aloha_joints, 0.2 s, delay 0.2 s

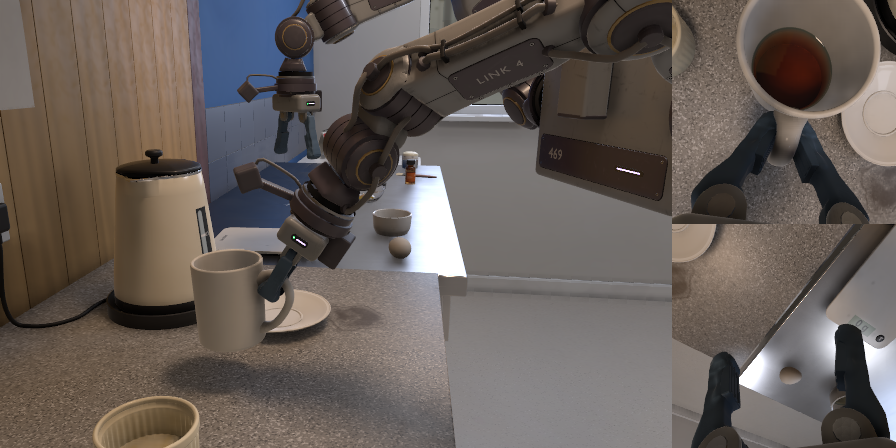R joints 147 4 -1 86 7 -60 140, 457 -256 223, 0 0 -100, 52 -85 0, 72. L joints 118 19 48 87 35 -4 139, 534 103 121, 49 -22 -85, -41 -91 0, 3. Torso joints 547. Base. Camera 585 680 348, -20 -94 -26, -98 20 0
[2.053, 0.326, 0.839, 1.526, 0.617, -0.070, 2.422, 0.04, 2.561, 0.076, -0.010, 1.503, 0.114, -1.052, 2.440, 1.00, 0.547, 0.000, 0.000, 0.000]

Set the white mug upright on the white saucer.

[2.051, 0.197, 0.918, 1.602, 0.625, -0.011, 2.483, 0.00, 2.560, 0.076, -0.009, 1.502, 0.114, -1.052, 2.441, 1.00, 0.547, 0.000, 0.000, 0.000]
